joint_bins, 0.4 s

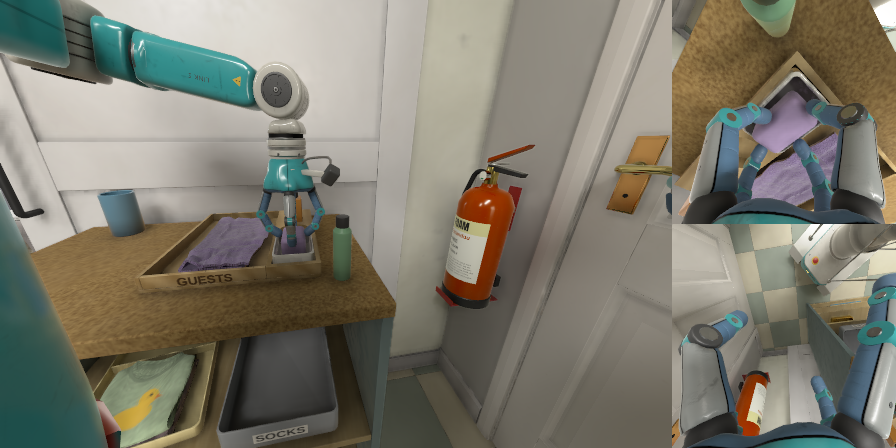R joints 110 40 -92 96 -67 78 164, 434 -71 170, 0 -1 -100, 0 100 -1, 98, tips 0 -56 123, 96 0 108, 0 56 123, -96 0 108. L joints 62 89 -67 124 -90 77 -78, 364 375 60, 0 1 -100, -61 -79 0, 62, tips 0 39 123, 26 0 121, 0 -37 123, -24 0 120. Torso joints 436. Base. Head 43 20. Camera 145 64 209, 69 64 -34, 68 -73 0

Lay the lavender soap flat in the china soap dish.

128 128 128 128 128 128 128 200 128 128 128 128 128 128 128 128 128 128 128 128 126 127 127 128 126 127 128 97 128 128 128 128 128 128 129 128 128 128 128 128 128 128 128 128 128 128
